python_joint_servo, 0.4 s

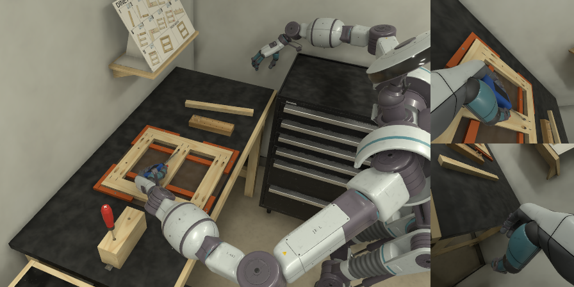R joints 103 82 -88 72 126 -45 -72, 709 -734 83, 22 -13 -97, 76 64 9, 65, tips 21 15 153, 30 100 155, 6 100 155. L joints 82 52 -67 83 115 -27 49, 866 201 75, 5 -97 -25, -90 -16 40, 35, tips 19 -30 153, 29 -86 155, 7 -86 153. Torso joints 442. Base. Camera 286 1098 1154, 26 -70 -66, -93 -38 3
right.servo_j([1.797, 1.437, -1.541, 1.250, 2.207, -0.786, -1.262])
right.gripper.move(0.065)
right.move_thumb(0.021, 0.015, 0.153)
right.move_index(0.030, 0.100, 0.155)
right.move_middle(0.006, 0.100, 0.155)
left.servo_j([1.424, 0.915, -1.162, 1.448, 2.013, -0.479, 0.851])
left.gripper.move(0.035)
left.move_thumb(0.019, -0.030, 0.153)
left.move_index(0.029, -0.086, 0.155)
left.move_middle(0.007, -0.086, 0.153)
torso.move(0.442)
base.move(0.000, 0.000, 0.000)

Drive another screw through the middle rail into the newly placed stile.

right.servo_j([1.793, 1.433, -1.541, 1.239, 2.217, -0.788, -1.273])
right.move_middle(0.006, 0.101, 0.155)
left.servo_j([1.435, 0.902, -1.190, 1.457, 1.987, -0.457, 0.884])
left.gripper.move(0.020)
left.move_thumb(0.023, -0.068, 0.140)
left.move_index(0.029, -0.063, 0.148)
left.move_middle(0.007, -0.069, 0.147)
base.move(0.000, 0.000, -0.001)
